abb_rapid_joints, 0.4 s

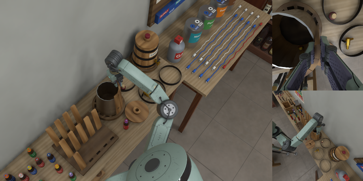R joints 48 116 -72 80 -71 112 22, 745 -41 189, 3 -8 -100, 30 -95 8, 10. Torso joints 612. Base. Camera -23 193 1496, 46 -21 -86, -33 -94 6
MoveAbsJ [47.6,115.5,-71.8,80.0,-71.2,112.3,21.5], vmax, fine, tool0;
g_MoveTo 9.5;
Set_torso [612.4];
Set_base [0.0,0.0,0.0];

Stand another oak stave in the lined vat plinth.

MoveAbsJ [47.8,115.3,-71.8,80.3,-71.3,112.1,21.1], vmax, fine, tool0;
g_MoveTo 26.7;
Set_base [0.0,-0.2,0.0];
